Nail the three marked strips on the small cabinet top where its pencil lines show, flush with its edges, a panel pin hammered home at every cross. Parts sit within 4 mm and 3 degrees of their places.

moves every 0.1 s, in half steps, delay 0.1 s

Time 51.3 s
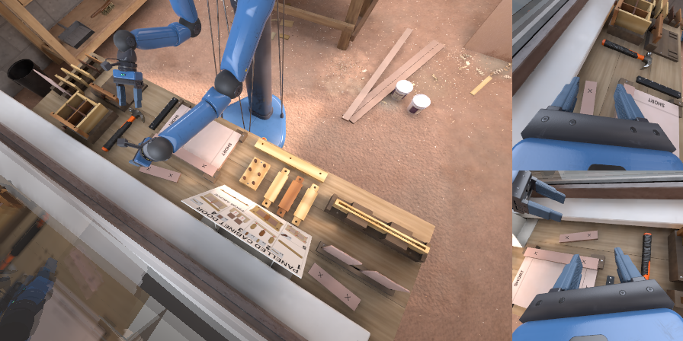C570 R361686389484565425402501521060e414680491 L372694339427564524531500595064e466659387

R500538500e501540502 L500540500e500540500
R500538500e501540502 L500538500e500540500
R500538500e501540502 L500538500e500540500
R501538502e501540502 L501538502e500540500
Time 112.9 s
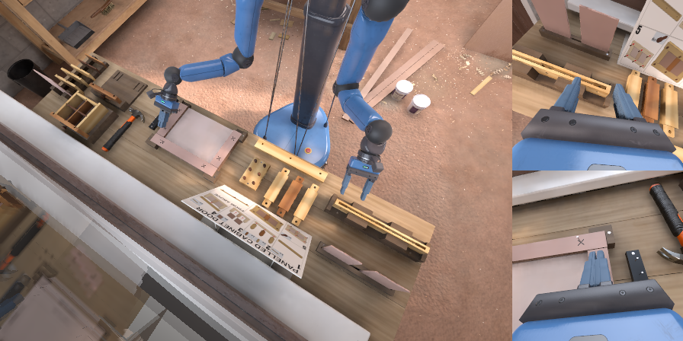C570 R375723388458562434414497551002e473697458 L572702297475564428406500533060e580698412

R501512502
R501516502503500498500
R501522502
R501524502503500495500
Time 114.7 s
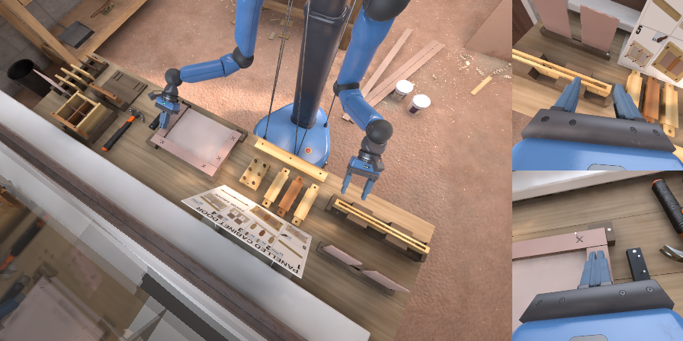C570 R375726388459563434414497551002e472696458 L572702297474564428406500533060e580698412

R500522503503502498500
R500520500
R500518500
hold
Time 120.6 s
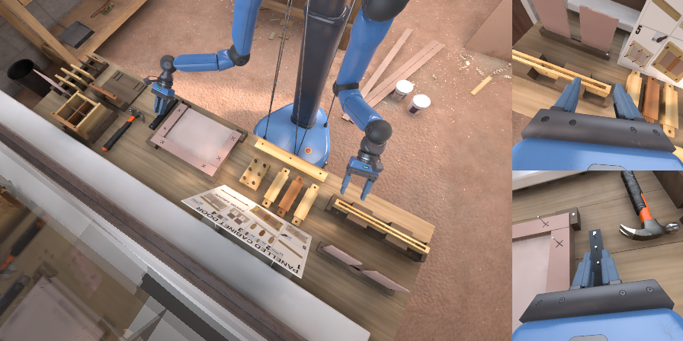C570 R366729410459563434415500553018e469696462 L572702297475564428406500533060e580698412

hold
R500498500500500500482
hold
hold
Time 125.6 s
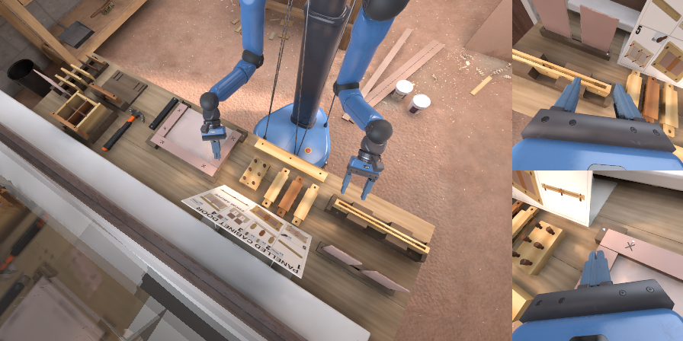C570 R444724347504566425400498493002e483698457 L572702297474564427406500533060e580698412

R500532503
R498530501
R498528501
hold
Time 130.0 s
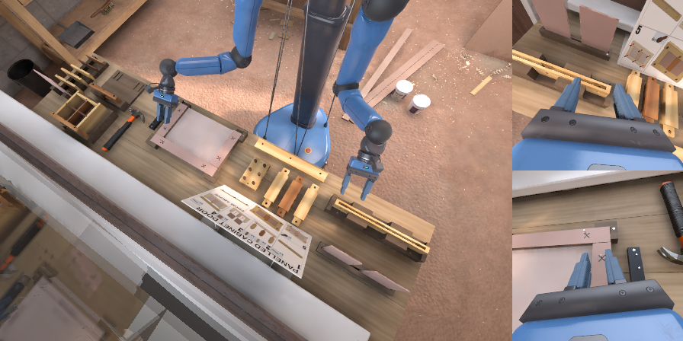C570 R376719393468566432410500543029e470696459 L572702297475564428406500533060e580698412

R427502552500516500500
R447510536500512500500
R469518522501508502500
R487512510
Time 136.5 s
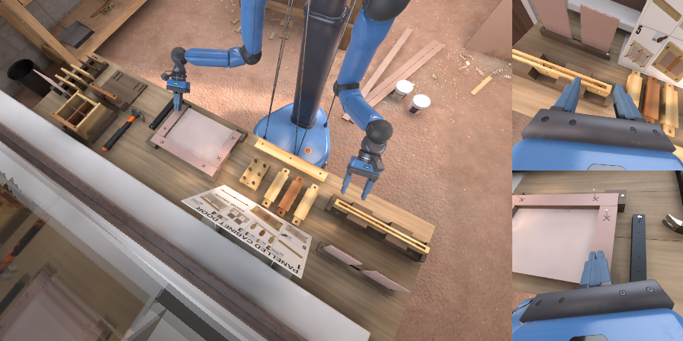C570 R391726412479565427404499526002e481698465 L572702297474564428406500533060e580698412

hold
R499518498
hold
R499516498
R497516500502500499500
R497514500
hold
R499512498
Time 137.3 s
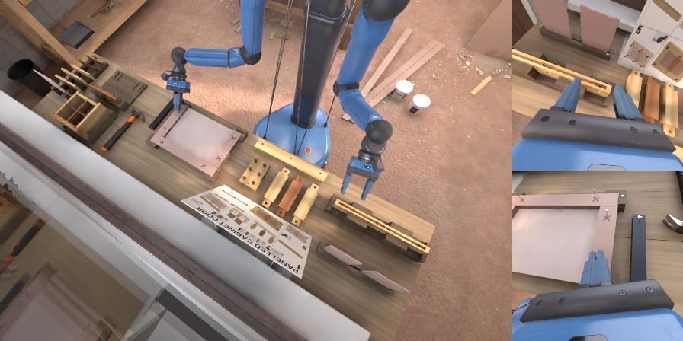C570 R391726412479565426403499526002e481698465 L572702297474564428406500533060e580698412

hold
R499510498
hold
R497508500
R497508500500500500500
R497506500
hold
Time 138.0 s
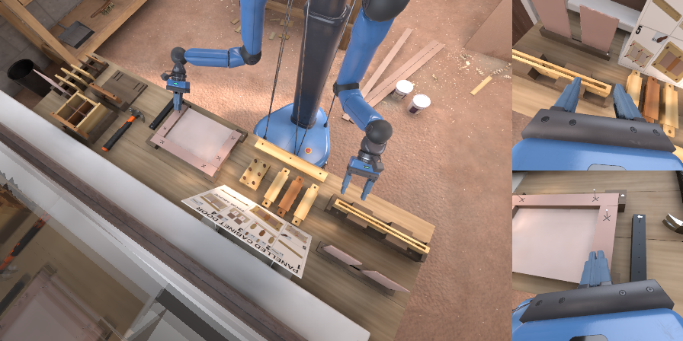C570 R391726412479564426403499526002e481698465 L572702297475564428406500533060e580698412

R497504500
hold
hold
hold
R500500500500500500500
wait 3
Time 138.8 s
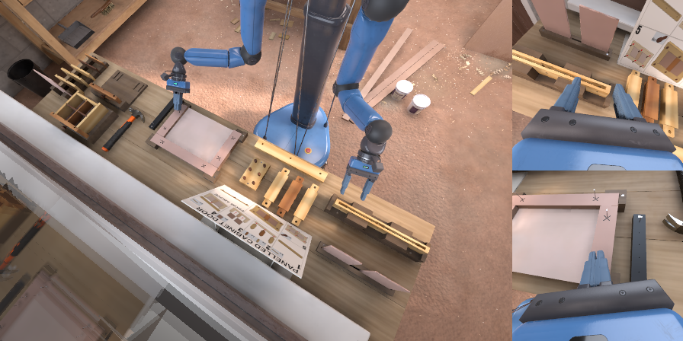C570 R391726412480565426403499526002e481698465 L572702297475564428406500533060e580698412

R497502500500500500516
R497504500
R497504500501502502500
hold
hold
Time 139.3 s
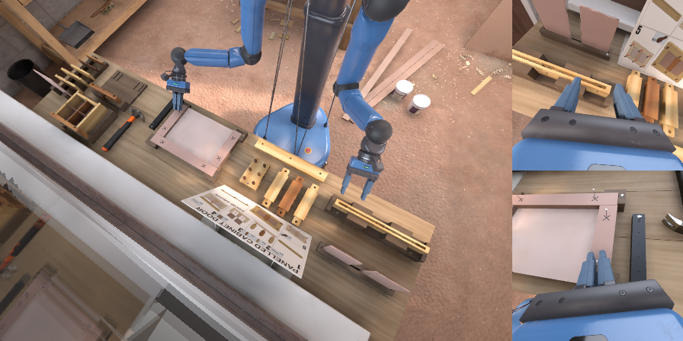C570 R390726412479565427404498527016e481698465 L572702297475564428406500533060e580698412

hold
hold
hold
hold
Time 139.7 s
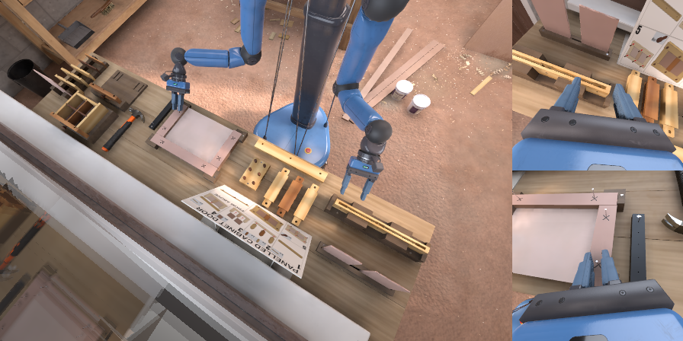C570 R390726412479565427404498527018e481698465 L572702297475564428406500533060e580698412

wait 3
R501496502
R503482500
R502472499
R500472500498500501500
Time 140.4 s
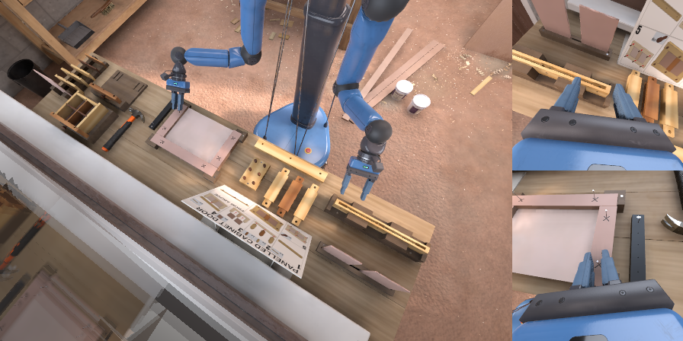C570 R390724412479565427404498527018e481698465 L572702297475564428406500533060e580698412

R495478497
R483480491500504500500
R461486482502510499505
R438496473503516498500
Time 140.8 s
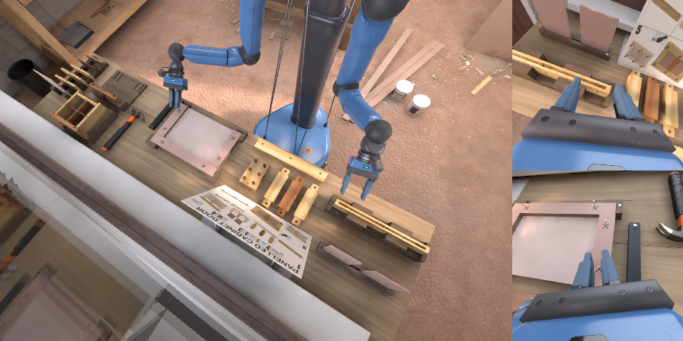C570 R389719411477564427404498528018e479698464 L572702297475564428406500533060e580698412

R422502465503520498508
R416506461503522498500
R416506464503522498511
R420504466503520498500
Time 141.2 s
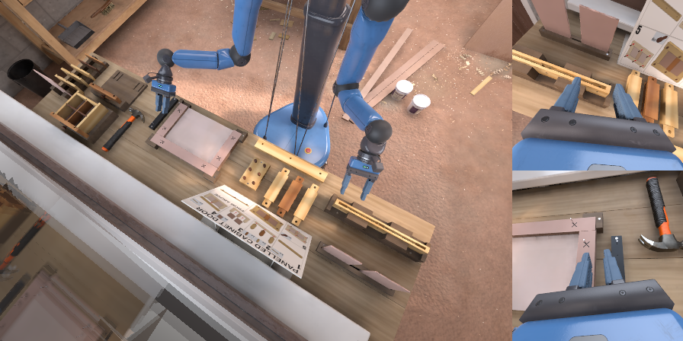C570 R373719404469567432409499541026e467696461 L572702297475564428406500533060e580698412

R434506471503518498500
R457514481502512499500
R478518492500506500500
R492510499
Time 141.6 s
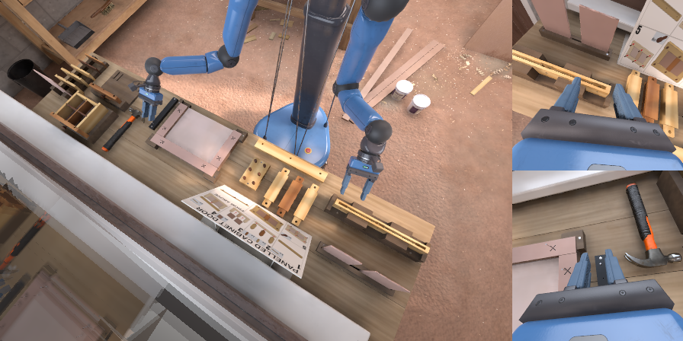C570 R358721397462569438415500552029e456692456 L572702297475564428406500533060e580698412

hold
hold
hold
hold
R502518499500500500489
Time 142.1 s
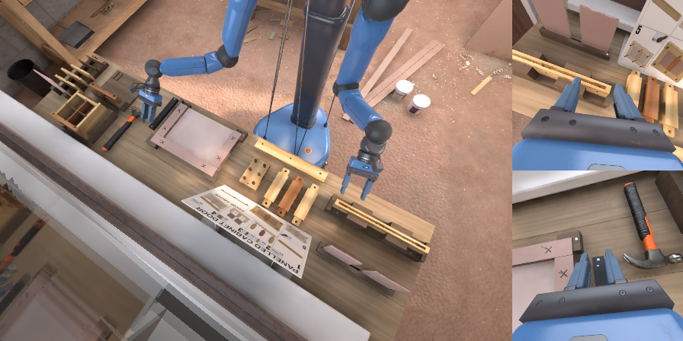C570 R357722397462568438415500553029e456692456 L572702297475564428406500533060e580698412

R504534499
R504534499
R502526499
R500514500
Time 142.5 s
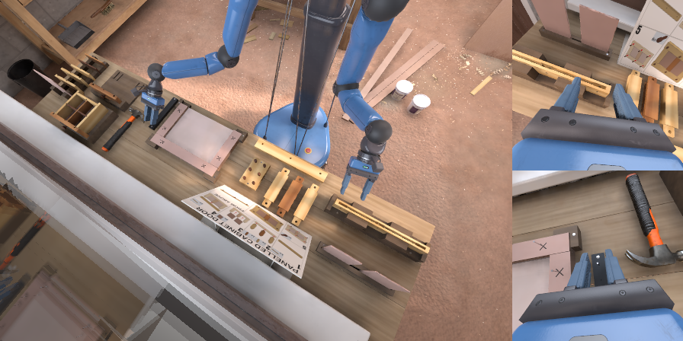C570 R358728397462569438415500553027e457692456 L572702297475564428406500533060e580698412

hold
hold
R500498500500500500482
hold
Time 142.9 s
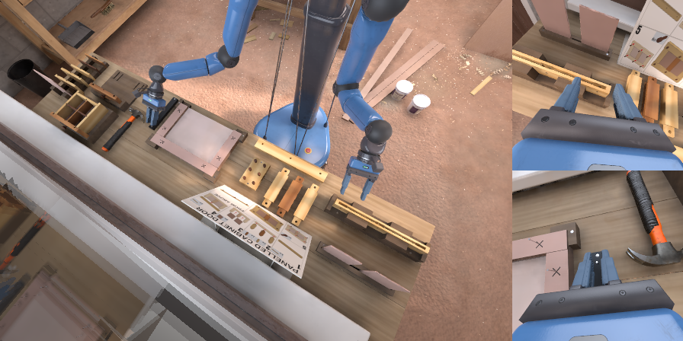C570 R358730397462568438415500553018e457692456 L572702297475564428406500533060e580698412

hold
hold
hold
hold
R500492500
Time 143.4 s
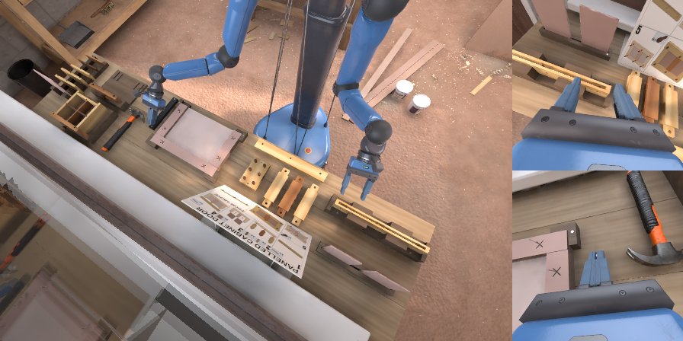C570 R358730397462568438415500553002e457692456 L572702297475564428406500533060e580698412

R500484500
R500482500
R503480500
R510470497500498500500
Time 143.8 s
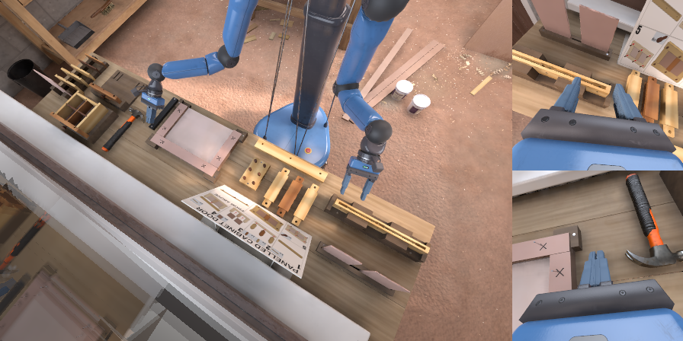C570 R358727397462568438415500553002e457692456 L572702297475564428406500533060e580698412

R525464493500492500500
R558472483500480500500
R589486474500468500500
R603496470498464501500
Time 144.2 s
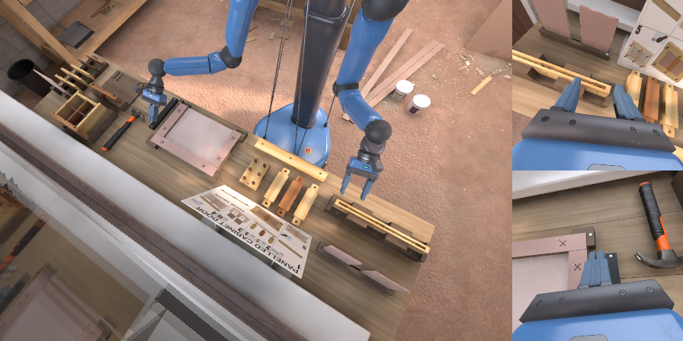C570 R367721394468569435410500544002e460693456 L572702297475564428406500533060e580698412

R605498469498464501500
R608500469500462500500
R606500470500462500500
R606498470500462500500
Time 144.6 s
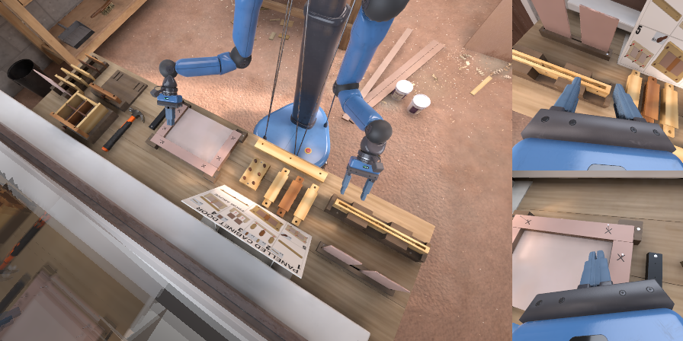C570 R391720387487568428401499517002e470696458 L572702297475564428406500533060e580698412

R606498470500462500500
R607498472500462500500
R607498472500462500500
R607498472500462500500
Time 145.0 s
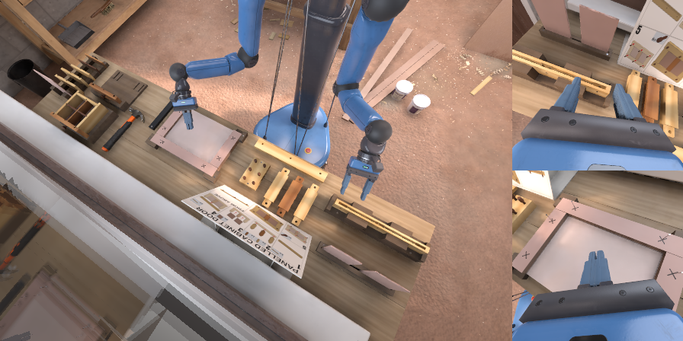C570 R414720381507569428401498488002e478698460 L572702297475564428406500533060e580698412

R606498473500464500500
R601498474499464498500
R596498476499466498500
R573500483500474500500
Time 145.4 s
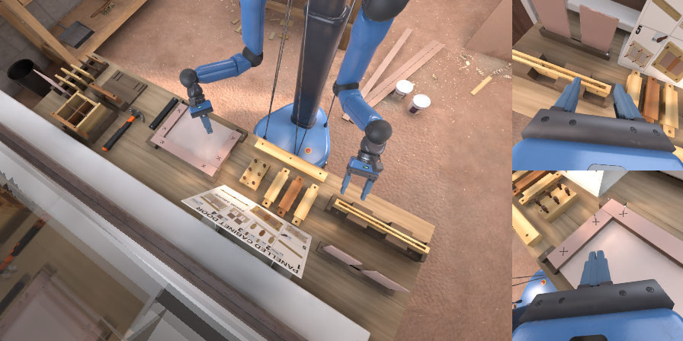C570 R438719375527569432408498462002e483698461 L572702297475564428406500533060e580698412

R550500489500482500500
R523498494
hold
R500500500
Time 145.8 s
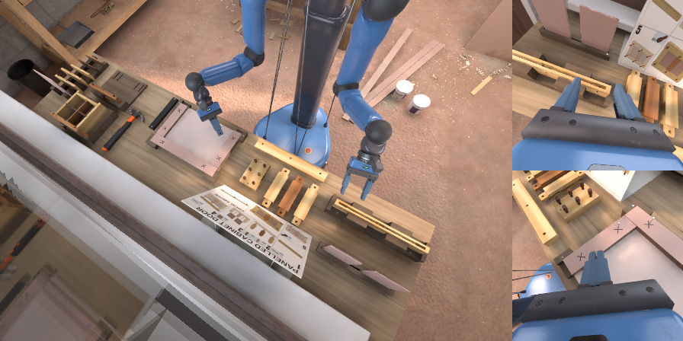C570 R447719372534569436412498452002e485698462 L572702297475564428406500533060e580698412

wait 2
R519500498498498501500
R539502495
R548504493
R548508496
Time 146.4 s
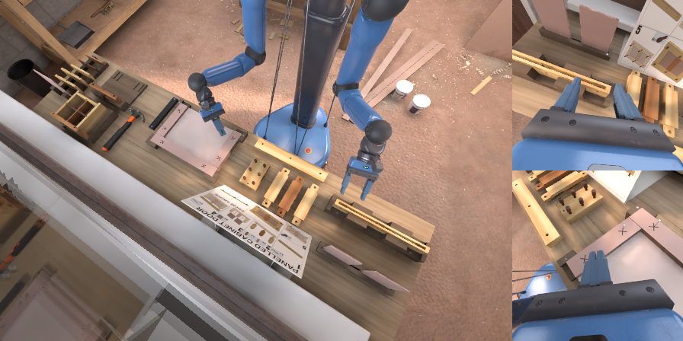C570 R451720372534568435413497451002e487698464 L572702297475564428406500533060e580698412

R536512497
R523514497
R513514500
R504512499
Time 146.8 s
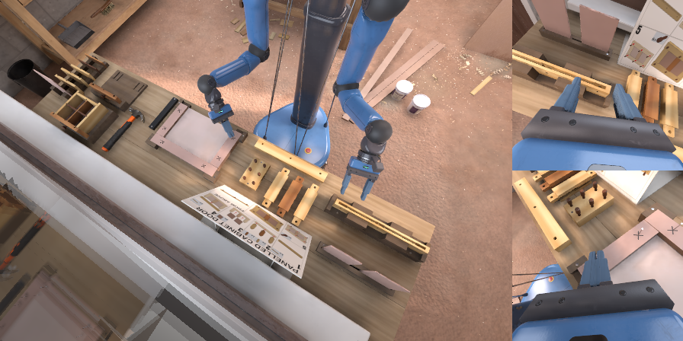C570 R459722371534568435413497451002e491698468 L572702297475564428406500533060e580698412

R500510500
R500508500502500499500
R498508501
R498512501503500500500
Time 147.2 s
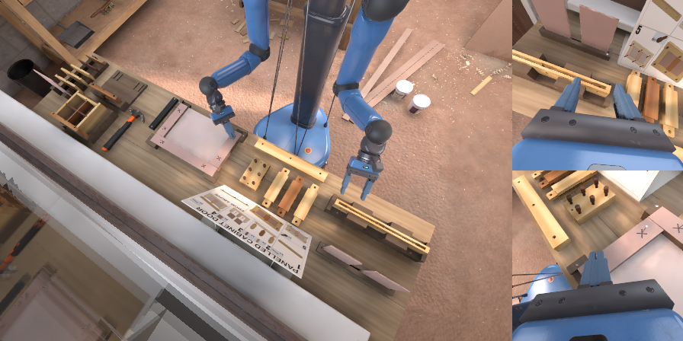C570 R460724371534568435413497451002e491698468 L572702297475564428406500533060e580698412

R498514501
R498518501506500501500
R498522501
R498524501
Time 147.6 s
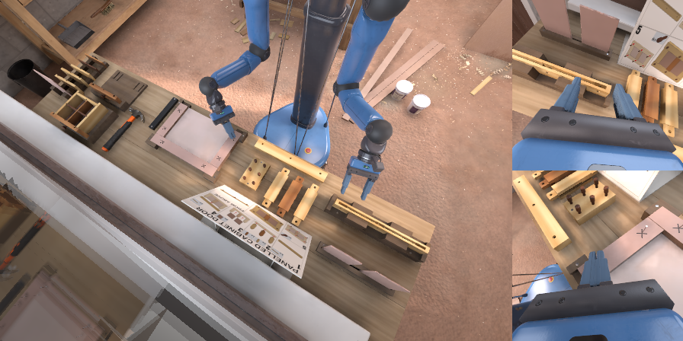C570 R460724371534568436413497451002e491698468 L572702297474564428406500533060e580698412

R499524498
R499524498
R499524498
R500524500
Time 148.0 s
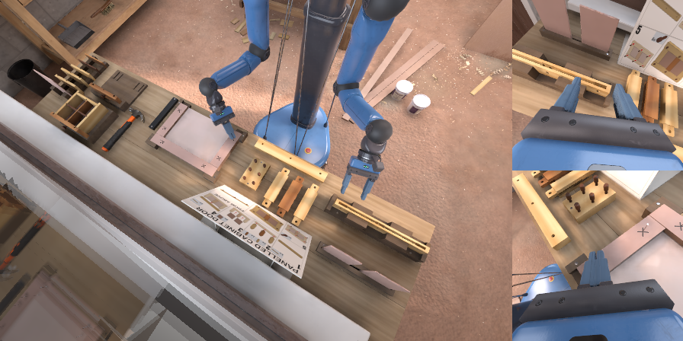C570 R460725371535568436413498451002e491698468 L572702297474564427406500533060e580698412

hold
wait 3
R499520498
R499518498
hold
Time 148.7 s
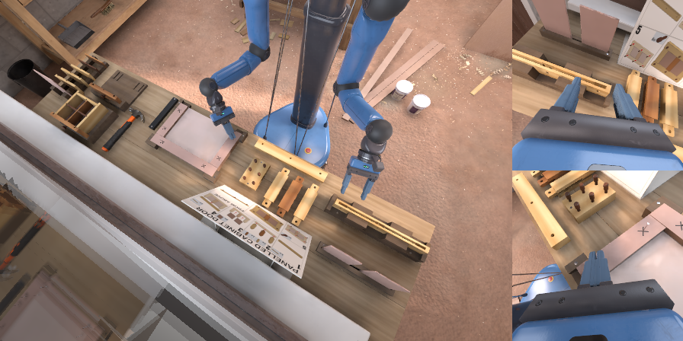C570 R460726371534568436413498451002e491698468 L572702297474564427406500533060e580698412

R499516498
hold
R499514498
hold
R499512498
hold
R499510498501500502500
hold
R499508498
hold
R499506498500502500500
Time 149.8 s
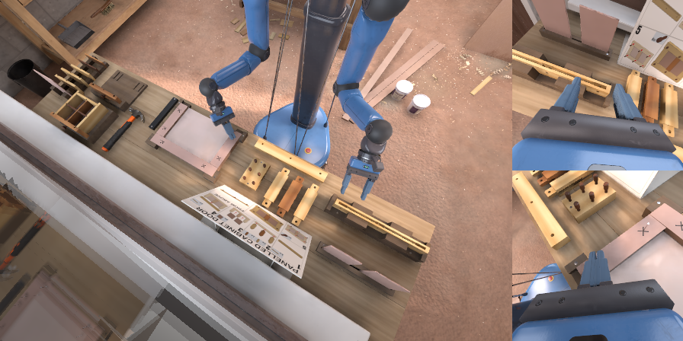C570 R460726371534569436413498451002e491698468 L572702297475564428406500533060e580698412

hold
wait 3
R499500498500500500500
hold
hold
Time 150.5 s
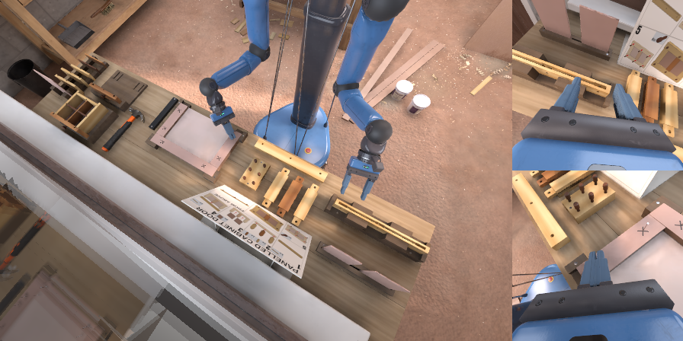C570 R460726371534568436413498451002e491698468 L572702297475564428406500533060e580698412

hold
R500500500500500500516
R500502500
R500504500
R500506500501500502500
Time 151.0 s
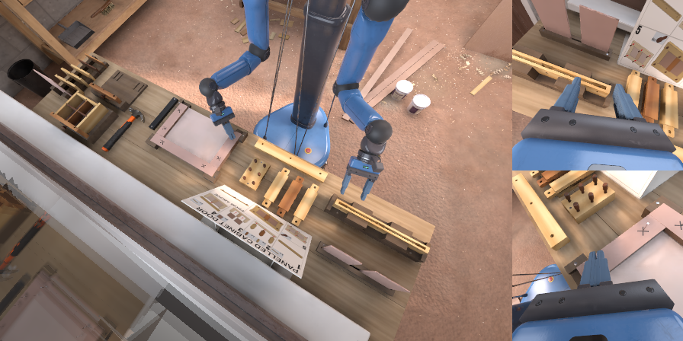C570 R459726371534568436413498451002e491698468 L572702297475564428406500533060e580698412

hold
hold
hold
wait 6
R501490502
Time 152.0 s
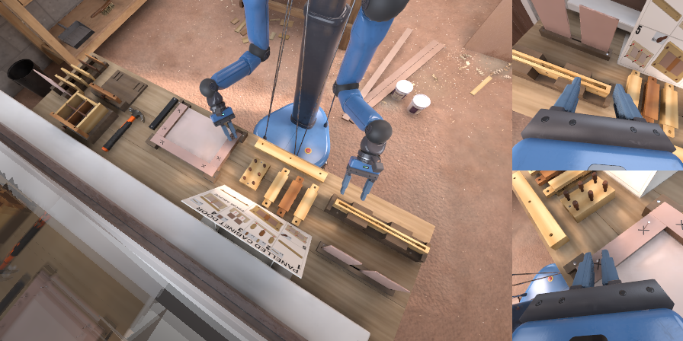C570 R459727371534569436413498451018e491698468 L572702297475564428406500533060e580698412

R503476500
R502472499499500498500
R500474500497500500507
R495478509
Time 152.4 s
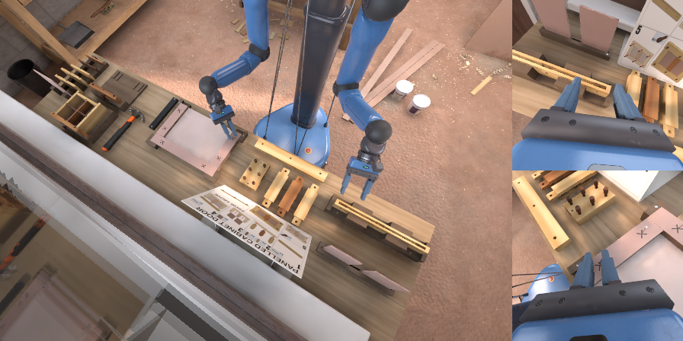C570 R460723371534569436413498451018e491698468 L572702297475564428406500533060e580698412

R490482520500500500517
R485482530
R481480538500500500521
R482482535
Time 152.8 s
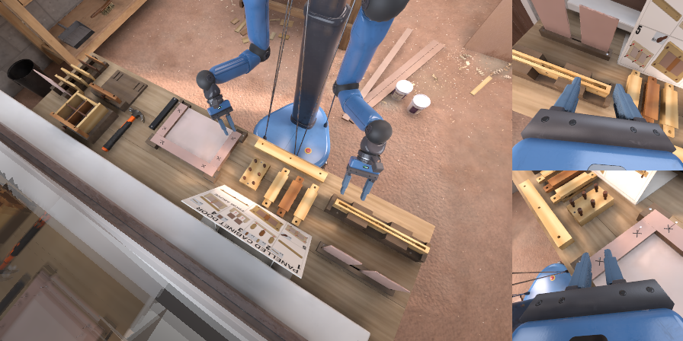C570 R458718375534568435413497451033e492698468 L572702297475564428406500533060e580698412

R487486525
R494492515
R497498505
hold
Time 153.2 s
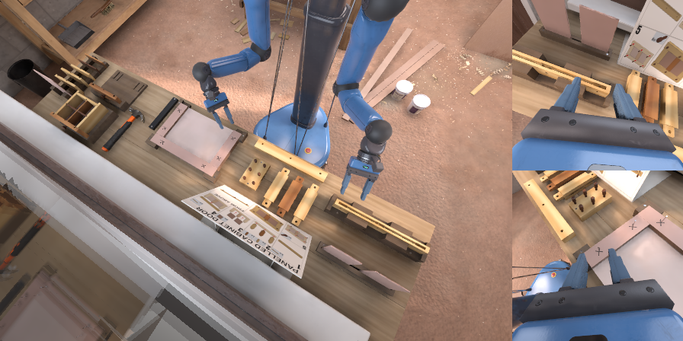C570 R455715381534568435413497451040e493698469 L572702297475564428406500533060e580698412

hold
R477498510497500510500
R450498521496502521500
R428498534495502532500
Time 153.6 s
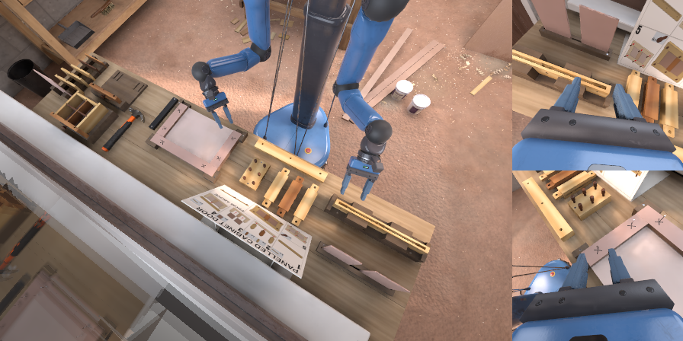C570 R452715382532569435413494451040e493698469 L572702297475564428406500533060e580698412

R413496545496502541500
R408496554501502543500
R408498562503502543500
R413502568509500544500
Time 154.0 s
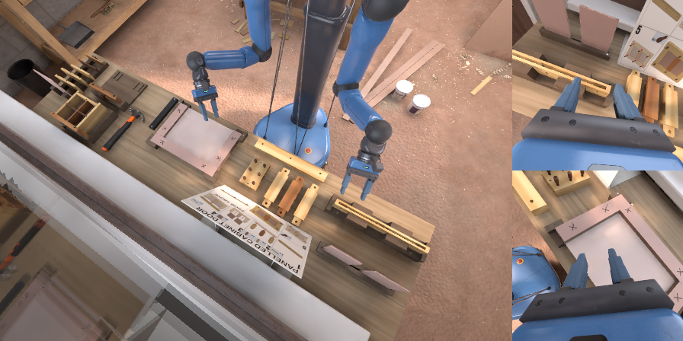C570 R434714391511573433417469453040e493698468 L572702297475564428406500533060e580698412

R417504573513500543500
R421508577515498539500
R427514582520496535514
R435524589526494530500
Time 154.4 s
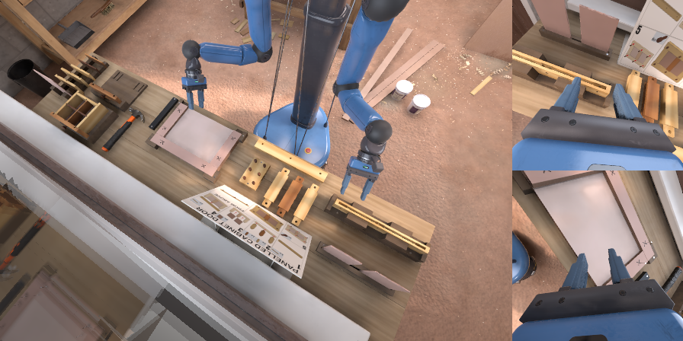C570 R416715407487578439431449449040e494698467 L572702297475564428406500533060e580698412

R446532590529492523500
R459544590531490517500
R472554591531488511500
R484564586531484501500
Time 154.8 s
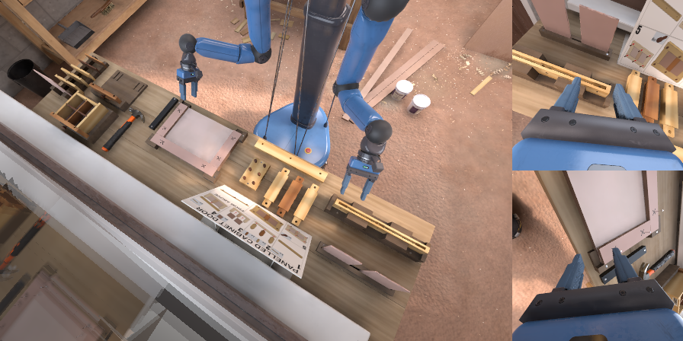C570 R404722427476586455445449434054e493698466 L572702297475564428406500533060e580698412

R499572580529482492500
R520576558523484484500
R537574532516486478500
R538558513508490478500
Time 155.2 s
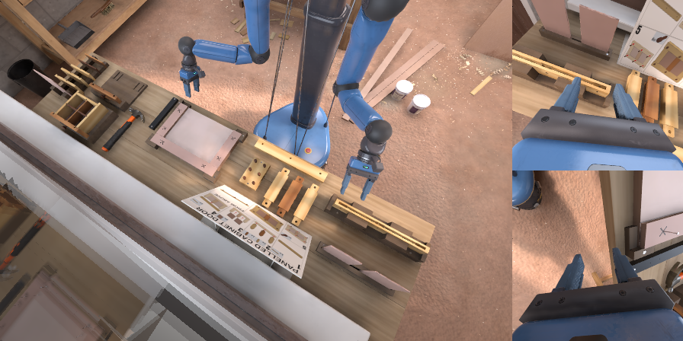C570 R404737444485594470452466419054e491698466 L572702297475564428406500533060e580698412

R531538501505494483500
R517518499503498490500
hold
R500500500500500500500
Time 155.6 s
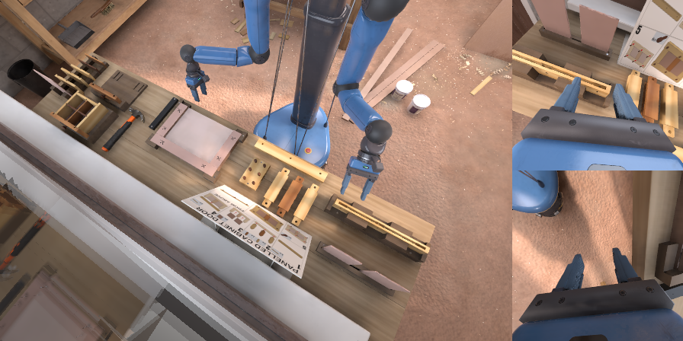C570 R410747445498596474453476415054e491698466 L572702297475564428406500533060e580698412

hold
hold
R500492500e500494500 L500494500e500494500
R500482500e500482500 L500482500e500482500
R500470500e500470500 L500468500e500470500
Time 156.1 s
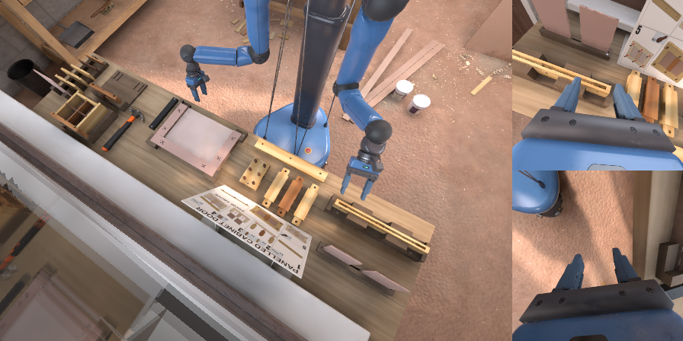C570 R410746445498596474453476415054e491698466 L572702297475564428406500533060e580698412

R500460500e500462500 L500460500e500462500
R500450500e500458500 L500452500e500460497
R500448500e500460500 L500448500e501460494
R500456500e500460500 L500454500e500460497
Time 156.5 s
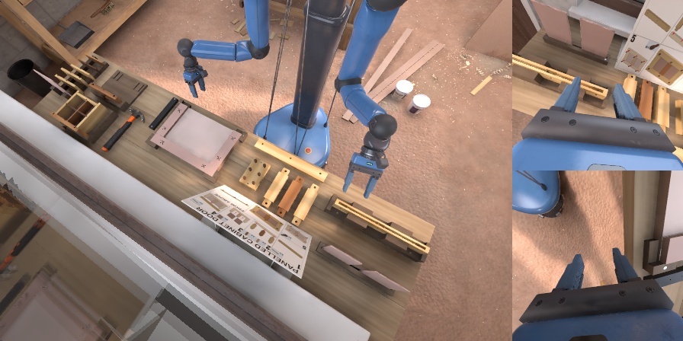C570 R410737445498596474453476415054e491690466 L572693297475564428406500533060e580690411

R500460500e500460500 L500460500e500460500
R500462500e500460500 L501462502e500460503
R500460500e500460500 L501460502e500460500
R500462500e500460500 L500462500e500460500
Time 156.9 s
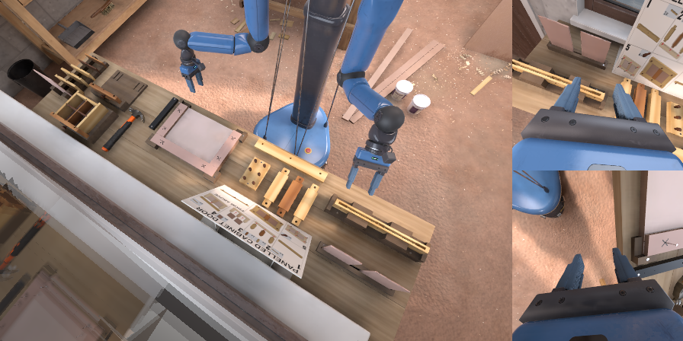C570 R410728445498596474453476415054e491681466 L572683297475564428406500533060e580681411

R500462500e500460500 L500462500e500460500
R500460500e500460500 L500460500e500460500
R501460502e500460500 L500460500e500460500
R501462502e500460500 L500460500e500460500
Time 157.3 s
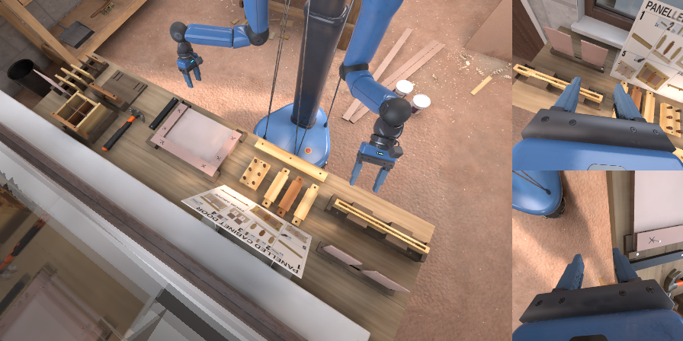C570 R410719445498596474453476415054e491672466 L572674297475564428406500533060e580672411

R500462500e500460500 L500460500e500460500
R500458500e500460500 L500460500e500460500
R500462500e500460500 L500464500e500460503
R500474500e500460500 L500474500e499460508
